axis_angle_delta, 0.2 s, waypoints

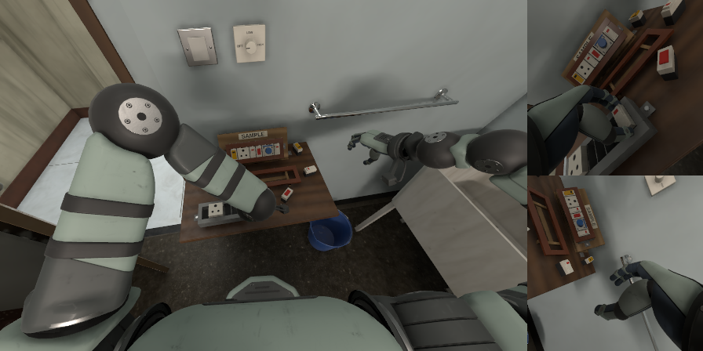R 474 -314 1041, 31 -8 -95, 85 48 23, 49, tips 13 9 105, 20 69 105, 5 70 105, -9 33 55. L 408 7 886, 1 -3 -100, -99 -11 -1, 39, tips 13 -12 104, 20 -64 105, 4 -64 105, -9 -36 46. Base. Head -3 54. Camera 124 -7 1432, 59 -3 -81, -5 -100 0

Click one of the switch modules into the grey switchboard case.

right position: 0.1 0.0 0.1; rotation: 0.11 0.36 -0.93 0.4; gripper: 4.9; thumb: 0.0 0.0 0.0; index: 0.0 0.1 -0.1; middle: 0.0 0.0 0.0; ring: 0.0 0.0 -0.1
left position: 0.1 0.0 0.2; rotation: 0.24 0.96 0.15 0.5; gripper: 3.8; thumb: 0.0 0.1 0.0; index: 0.0 -0.1 0.0; middle: 0.0 -0.1 0.1; ring: 0.0 0.0 0.0
base: 0.0 0.0 0.0
